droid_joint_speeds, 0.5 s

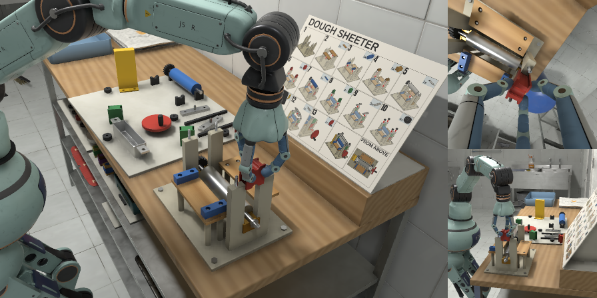R joints 53 48 46 8 85 37, 398 -503 205, 0 6 -100, -1 -100 -6, 27, tips 0 -26 147, 16 12 145, -16 12 145. Torso joints 280. Base. Camera 13 -978 660, 46 69 -56, 84 -54 2

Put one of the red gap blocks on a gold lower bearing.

[-0.01, 0.01, 0.10, 0.00, -0.11, -0.01, 0.91, 0.000, 0.000, 0.000, 0.000, 0.000, 0.000, 0.000, 0.000, 0.000, 0.000, 0.000, 0.000, 0.000]
